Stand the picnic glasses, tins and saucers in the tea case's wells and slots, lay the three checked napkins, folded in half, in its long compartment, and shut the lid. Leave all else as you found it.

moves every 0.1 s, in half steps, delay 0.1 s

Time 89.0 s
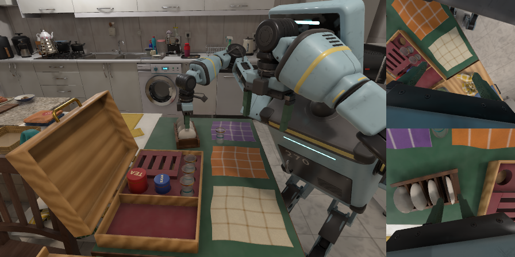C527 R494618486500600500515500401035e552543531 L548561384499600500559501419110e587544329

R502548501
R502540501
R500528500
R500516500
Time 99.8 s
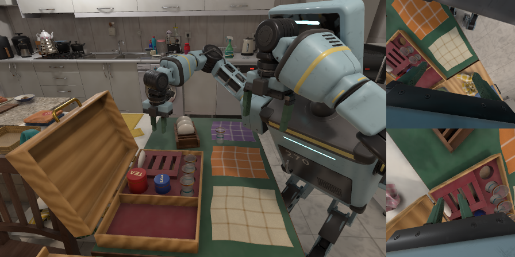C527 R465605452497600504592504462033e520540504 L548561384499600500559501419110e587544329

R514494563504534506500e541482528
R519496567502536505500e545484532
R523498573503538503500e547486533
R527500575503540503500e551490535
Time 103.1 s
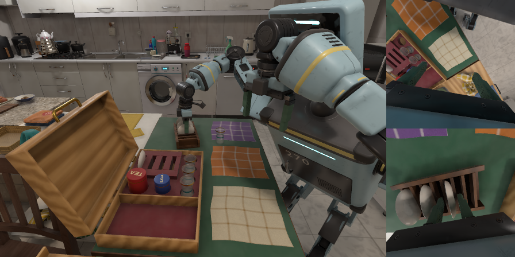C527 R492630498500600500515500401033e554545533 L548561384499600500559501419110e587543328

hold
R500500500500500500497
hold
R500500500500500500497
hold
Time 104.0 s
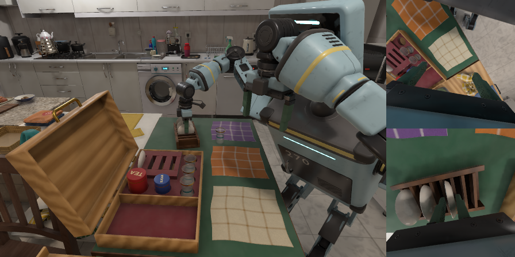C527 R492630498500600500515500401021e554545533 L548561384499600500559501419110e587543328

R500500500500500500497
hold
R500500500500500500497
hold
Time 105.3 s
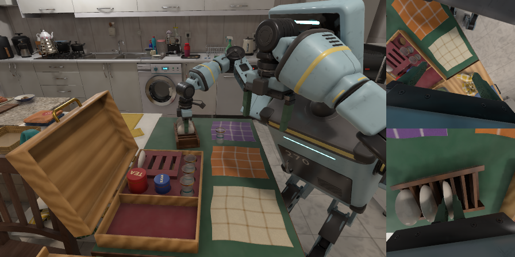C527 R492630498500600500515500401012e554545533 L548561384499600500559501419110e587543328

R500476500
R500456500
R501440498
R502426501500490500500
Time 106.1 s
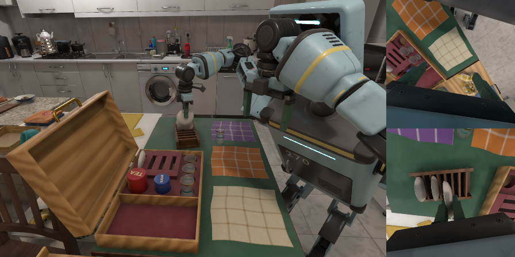C527 R491610497499600500529500404012e559542533 L548561384499600500559501419110e587543328

R470486437498464499500
R467496430498464499500
R468498428500464500500
R467500425500464500500
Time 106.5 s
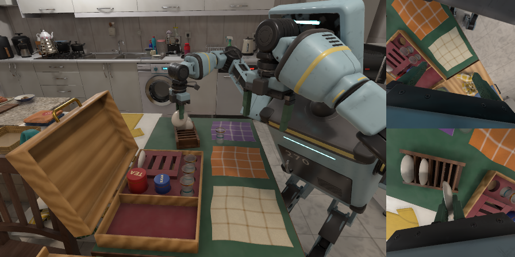C527 R485606484500600500556500417012e548545531 L548561384499600500559501419110e587543329

R463500424500464500500
R463502424499464502500e435504458
R462502426499464502500
R463500428499464502500
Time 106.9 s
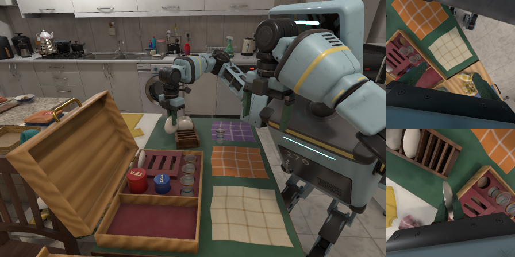C527 R477606467500600500577500436012e532548524 L548561384499600500559500419110e587544329

R463500430500464500500
R464500433500464500500
R463502434499464502500
R461502434497464501500
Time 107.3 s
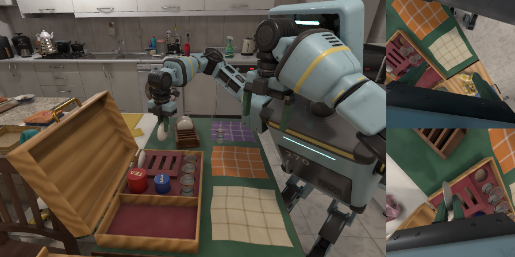C527 R469606453501600501591500459012e521544511 L548561384499600500559501419110e587544329

R461502434497462501500
R460506436499462502500
R465512441499466502500
R473530458500478500500
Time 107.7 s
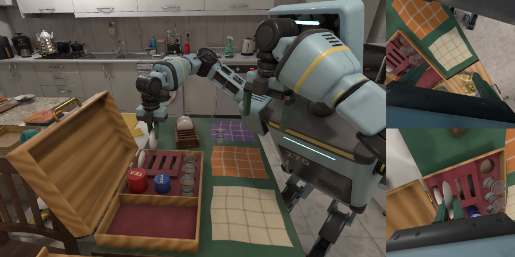C527 R461608439500600500599500485012e513543497 L548561384499600500559501419110e587544329

R483546476500490500500
R493542491499496502500
R499526497
R500512500
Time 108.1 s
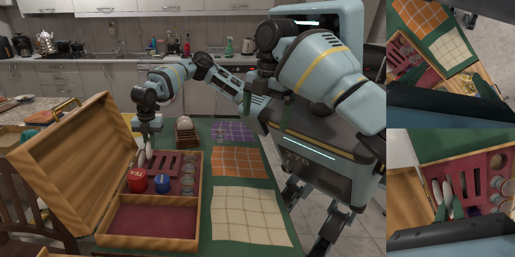C527 R458616434500600500600500493012e509545490 L548561384499600500559501419110e587544329

hold
hold
hold
R502502501
R500506500
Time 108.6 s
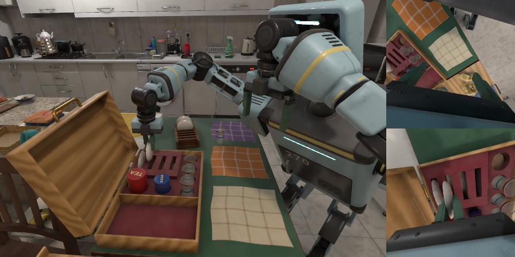C527 R458617434500600500600500493012e508546490 L548561384499600500559501419110e587544329

R498512499
R498518499
R500522500
R500524500
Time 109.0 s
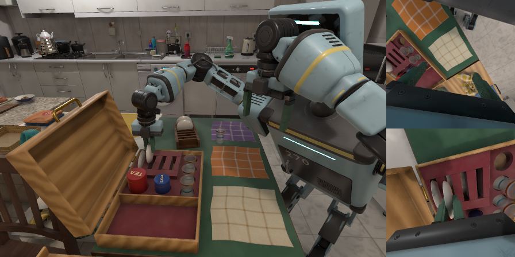C527 R457619434500600500600500493012e508547490 L548561384499600500559501419110e587544329

R500524500
R500526500
R498526499
R500524500e496502494
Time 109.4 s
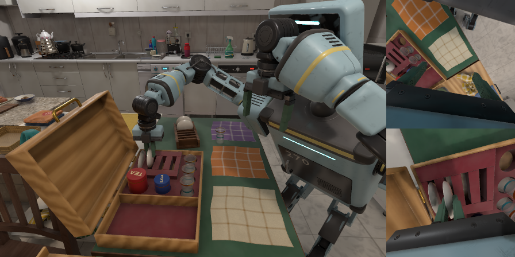C527 R457625434500600500600500493012e507548490 L548561384499600500559501419110e587544329

R500522500
R500520500
R500516500
R500508500
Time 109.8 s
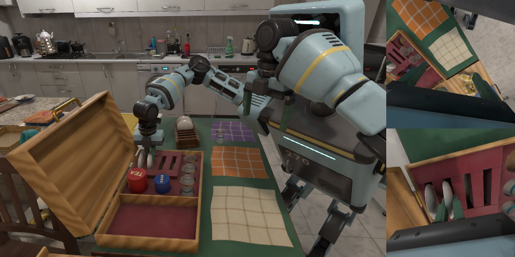C527 R457630434500600500600500493012e506549489 L548561384499600500559501419110e587543328

R500502500
hold
hold
R500502500500500500513
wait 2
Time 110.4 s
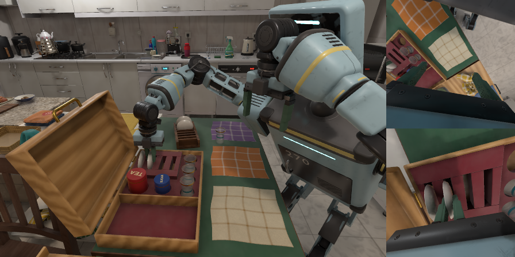C527 R457631434500600500600500493012e505550489 L548561384499600500559501419110e587543328

hold
R500496500
R500488500
R500472500
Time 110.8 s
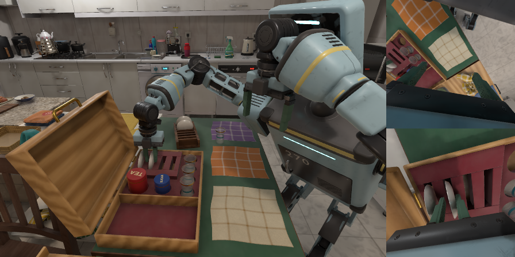C527 R457631434500600500600500493025e505550489 L548561384499600500559501419110e587543328

R500456500
R500440500
R502430501
R507430509500504500504
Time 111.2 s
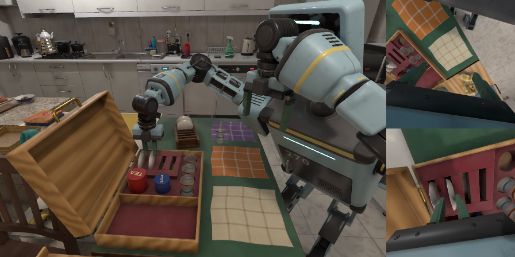C527 R457624434500600500600500493025e507547490 L548561384499600500559501419110e587543328

R516440521500510500500
R522456532501516498504
R524472537501518498500
R523486535500516500500
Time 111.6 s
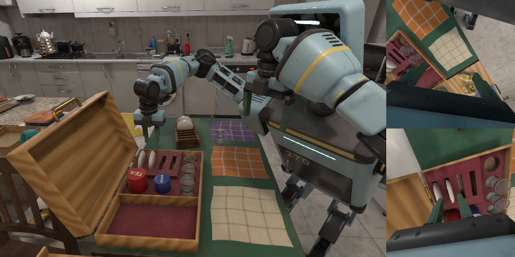C527 R460609438500600500599500486033e512543495 L548561384499600500559501419110e587544328

R517492524500512500500e517494524
R508496512
R503498503501502498500
hold
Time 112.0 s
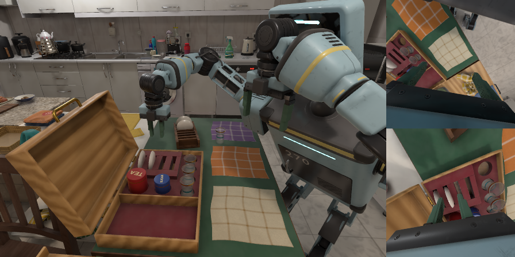C527 R464607443500600500597500477033e515542500 L548561384499600500559501419110e587543328

hold
hold
hold
R500498504501502503500
R499496513501506503500
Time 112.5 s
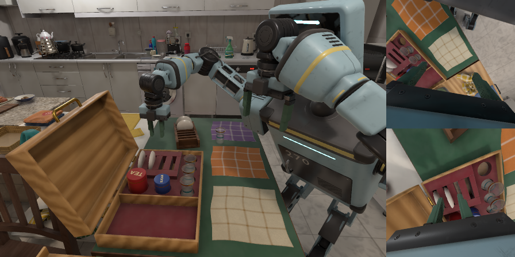C527 R464607444500600500597500477033e515542500 L548561384499600500559501419110e587543328

R500494523503510503500e512492509
R499492532503514503500e518486509
R499490540505518504500e523484513
R502490550505520504500e527484519
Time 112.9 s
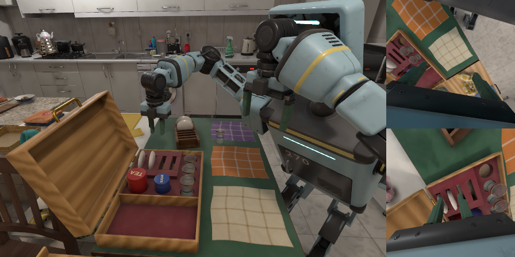C527 R464606447498600502596502472033e518541502 L548561384499600500559501419110e587544328

R503490559507524505500e531484525
R505488564506528507500e535484526
R509490572504530506500e540484530
R513490578504534506500e545486534
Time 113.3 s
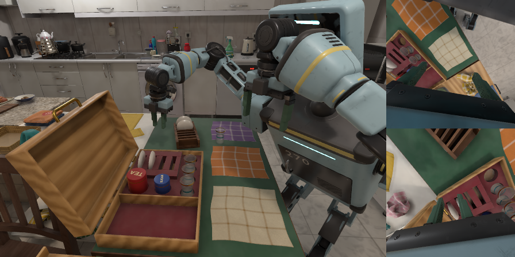C527 R465603460495600506588507454033e525538507 L548561384499600500559501419110e587543328

R517492584502536505500e547490535
R521498585503538503500e550494536
R526502583501538503500e550498536
R531506582499538502500
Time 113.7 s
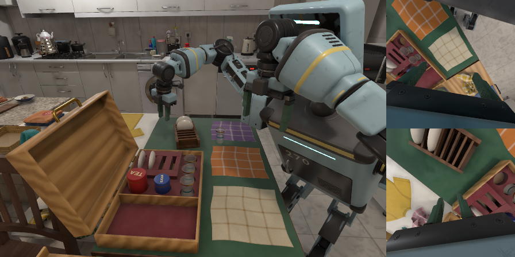C527 R468602478493599510573512432033e535536515 L548561384499600500559501419110e587544328

R535510577497538501500
R536516574496538500500
R539520566496536500500e548514536
R540524558494532498500e544522536
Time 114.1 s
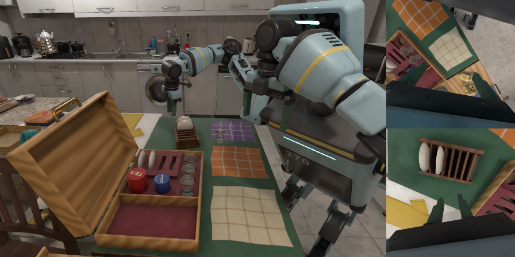C527 R476604495494599509550511414033e547536524 L548561384499600500559501419110e587544328

R538526551493530497500e539522532
R535526543493528497500e536520529
R532526534494524498500e531520525
R529524526495520496500e527518519
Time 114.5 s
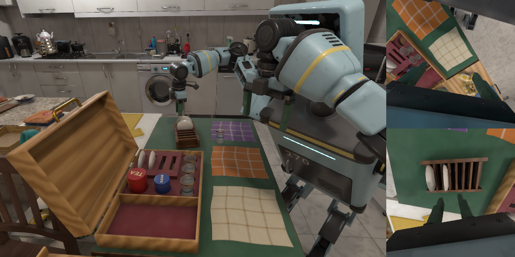C527 R484609506497600504529505404033e556541531 L548561384499600500559501419110e588543328

R524520520495516496500e520516514
R518516515494512498500e517514513
R512512509496508499500e512508509
R507506505e505504504
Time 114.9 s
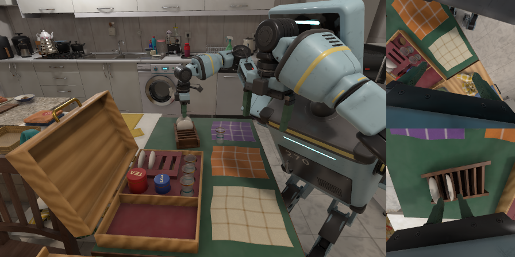C527 R489614510499600500517500401033e561545535 L548561384499600500559501419110e587543328

hold
hold
R500504500
R500512500
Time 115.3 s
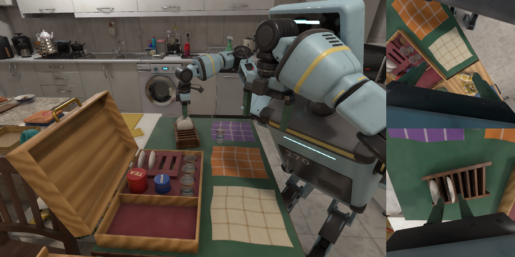C527 R490615511500600500515500401033e562545535 L548561384499600500559501419110e587543328

R500524500
R502532501
R502540501
R500544500
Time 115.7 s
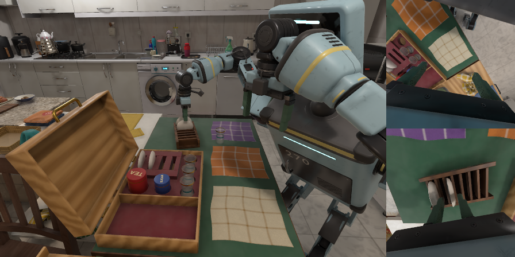C527 R490620511500600500515500401033e561546536 L548561384499600500559501419110e587543328

R500544500
R500538500
R500526500
R500514500
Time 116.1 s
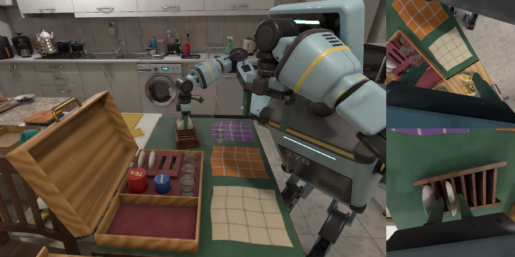C527 R490629511500600500515500401033e559548536 L548561384499600500559501419110e587543328

R500506500
hold
hold
hold
R500500500500500500497
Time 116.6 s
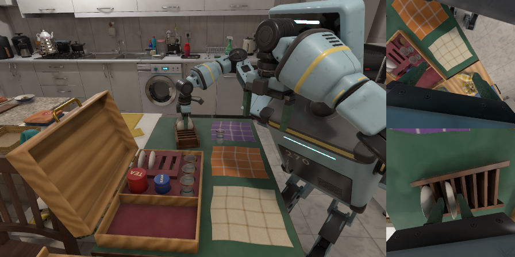C527 R490630511500600500515500401033e558549536 L548561384499600500559501419110e587543328

hold
R500500500500500500497
hold
R500500500500500500497
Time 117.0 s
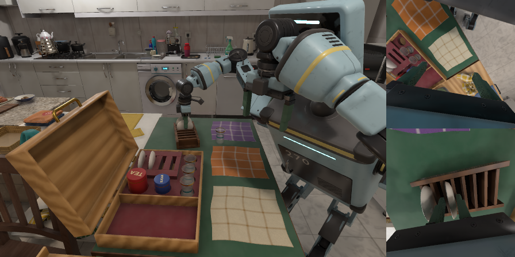C527 R490630511500600500515500401027e558549536 L548561384499600500559501419110e587543328

hold
R500500500500500500497
hold
R500500500500500500497
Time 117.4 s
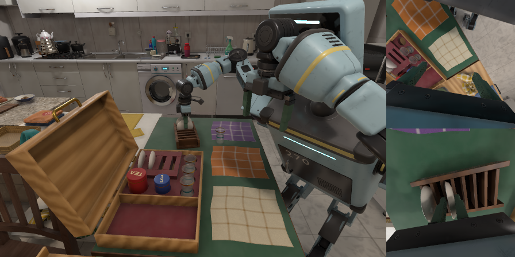C527 R490630511500600500515500401021e558549536 L548561384499600500559501419110e587543328

hold
R500500500500500500497
hold
R500500500500500500497
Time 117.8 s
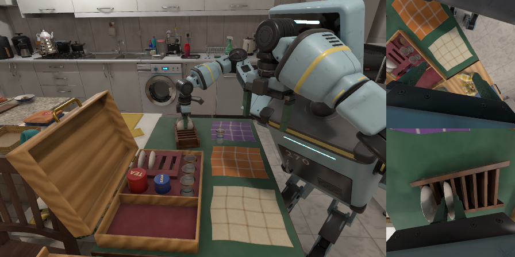C527 R490630511500600500515500401015e558549536 L548561384499600500559501419110e587543328

hold
R500500500500500500497
hold
hold
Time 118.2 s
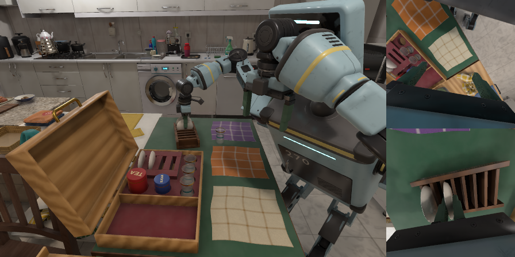C527 R490630511500600500515500401012e558549536 L548561384499600500559501419110e587543328

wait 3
R500490500
R500478500
R500456500
R500438500
R500424500500490500500
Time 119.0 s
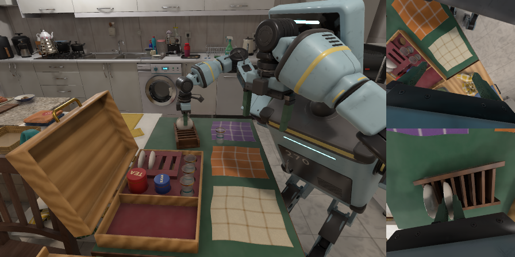C527 R490625511500600500516500401012e560548536 L548561384499600500559501419110e587543328

R500420496500478500500
R496432483500470500500
R489452466500466500500
R481476443501464498500
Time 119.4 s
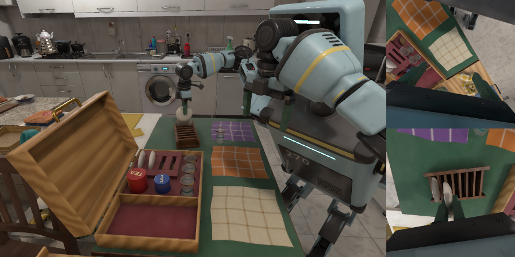C527 R490611510499600500526500403012e562545535 L548561384499600500559501419110e587543328

R475490424501464498500
R474498417500464500500
R475500415500464500500
R473500415500462500500
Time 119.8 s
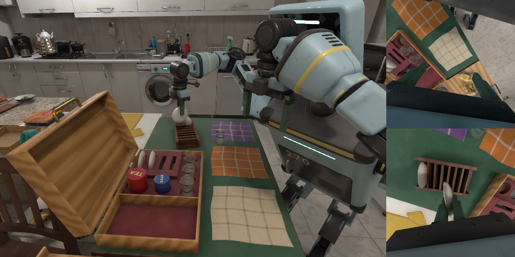C527 R486606497500600500551500414012e552547534 L548561384499600500559501419110e587543328

R472500416498464499500
R473500415497466501500
R475502413499466502500
R475500413500466500500
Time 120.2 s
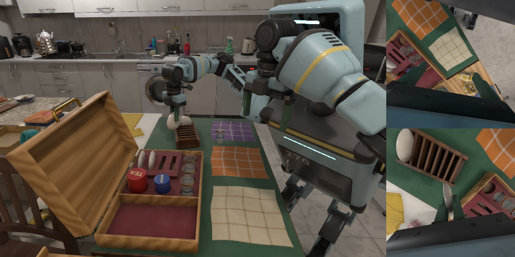C527 R480606479501600500572500431012e536552529 L548561384499600500559501419110e587543328

R475500415500464500500
R477500414499462502500
R478500417497464501500
R480502417497464501500
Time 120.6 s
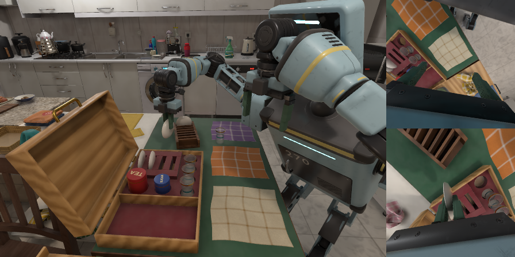C527 R474606459500600501589500455012e524549517 L548561384499600500559501419110e587543329

R481504420499462502500
R485506421499462502500
R486512426500466500500
R488530446500478500500
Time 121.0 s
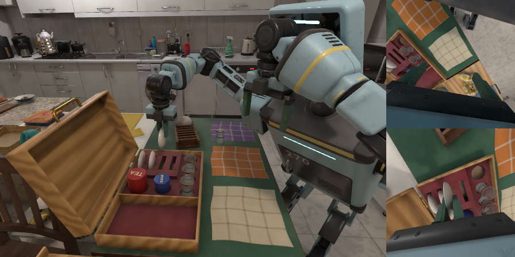C527 R470607444500600501598500478012e516543503 L548561384499600500559501419110e587543328

R493544467497488501500
R497542486
R499528497
R500512500
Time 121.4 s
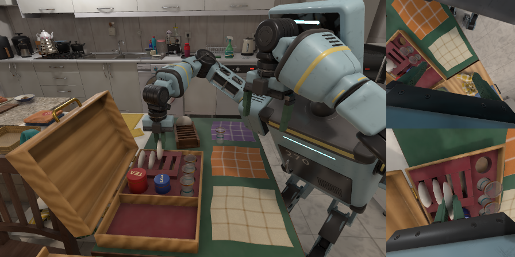C527 R468615433500600500600500493012e511544495 L548561384499600500559501419110e587543328

hold
R500500500
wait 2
R502502501
R501506503
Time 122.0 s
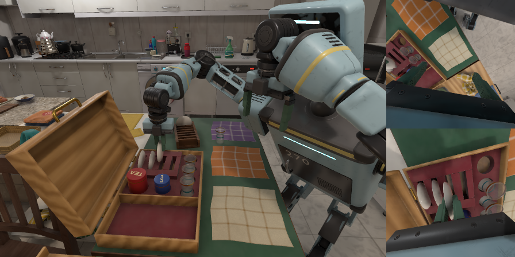C527 R468617433500600500600500493012e511545496 L548561384499600500559501419110e587543328

R501514503
R501522503
R501528503
R500530500
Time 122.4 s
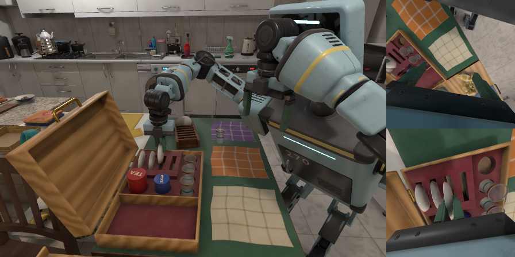C527 R469619434500600499600500493012e511546496 L548561384499600500559501419110e587543328

R500532500
R500532500
R500528500
R500524500
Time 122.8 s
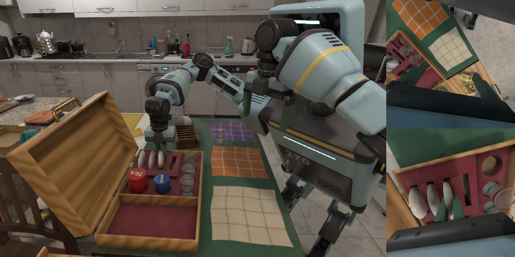C527 R469626434500600499600500493012e509548496 L548561384499600500559501419110e587543328

R500518500e497498490
R500510500e499496491
Re500500496
hold
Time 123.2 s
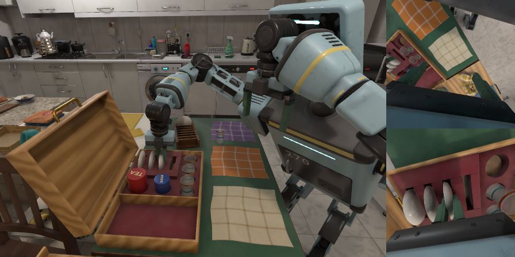C527 R469630434500600500600500493012e508548494 L548561384499600500559501419110e587543328

R500502500500500500500
hold
R500502500500500500513
hold
hold
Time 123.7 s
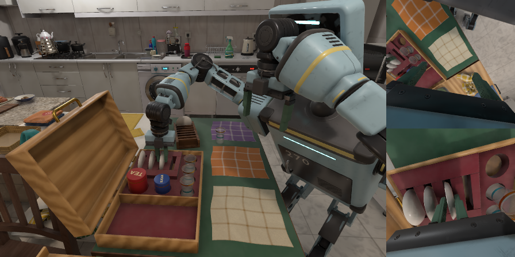C527 R469631434500600500600500493025e508548494 L548561384499600500559501419110e587543328

hold
R500498500
R500492500
R498480499
R500464500
